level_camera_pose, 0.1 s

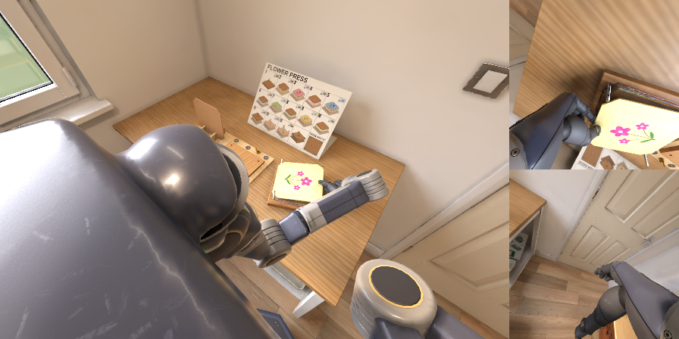R 464 453 -89, 0 100 0, 85 0 53, 96, tips 15 -12 123, 21 106 124, 4 106 125, -13 107 122, -28 104 102. L 244 629 457, -48 40 78, -50 -86 13, 0, tips 14 -41 123, 16 -53 126, 7 -45 63, -11 -42 56, -22 -42 51. Base. Head 58 50. Camera 1507, 0 77 64, 100 0 0
R616613228500600500585500553096t500500500i500500500m500500500r500500500l500500500 L561657364452540578450414513000t500500500i500500500m500500500r500500500l500500500 B500500500 E500500

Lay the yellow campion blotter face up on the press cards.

L561658364452540578450415513000t504488496i502514495m500501501l501501501
